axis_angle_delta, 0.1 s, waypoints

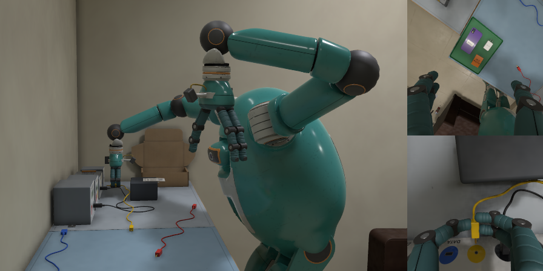R 495 -546 796, 0 -1 -100, 4 100 -1, 5, tips 0 -13 130, 12 7 129, -12 11 131. L 265 471 1092, 0 0 -100, 50 -87 0, 126, tips 0 75 145, 12 -74 147, -12 -74 147. Base. Camera 450 1436 1224, -16 -98 -10, -99 16 1

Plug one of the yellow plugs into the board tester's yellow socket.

right position: 1.0 -0.1 0.0; rotation: 0.87 0.43 0.24 0.3; gripper: 0.0; thumb: 0.0 2.4 -1.9; index: 0.0 -1.8 -1.1; middle: 0.0 -2.2 -1.5
left position: 0.0 0.0 0.0; rotation: 0.11 0.73 -0.67 0.5
base: 0.0 0.0 0.0
